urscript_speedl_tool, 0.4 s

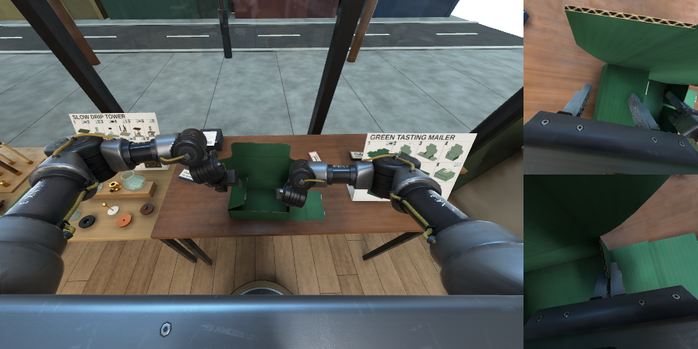R 111 666 411, 3 84 54, 100 0 -6, 3. L -122 578 400, 19 91 37, 98 -18 -6, 68. Base. Head 0 52. Camera 696, 0 79 62, 100 0 0

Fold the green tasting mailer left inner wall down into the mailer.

speedl(in_tool([0.000, 0.000, 0.000, 0.00, 0.00, 0.00]), a=5) # right
rq_move(255) # right
speedl(in_tool([-0.027, -0.013, 0.061, 0.34, 0.11, 0.14]), a=5) # left
rq_move(69) # left
set_base([0.000, 0.000, 0.000])
set_head([0.00, 0.00])
